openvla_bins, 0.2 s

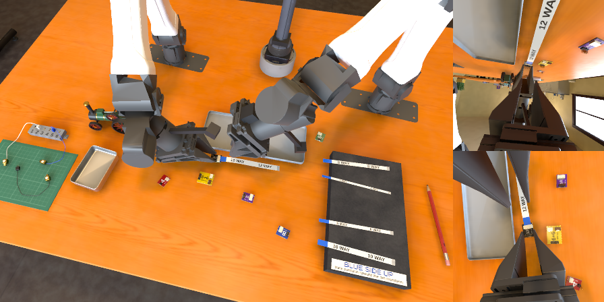R -36 11 672, 52 46 72, -13 88 -46, 19. L 19 -3 632, -77 26 58, -11 84 -53, 24. Camera 620, -1 -49 -87

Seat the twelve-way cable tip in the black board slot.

128 133 137 127 128 128 49 129 128 129 128 129 128 81
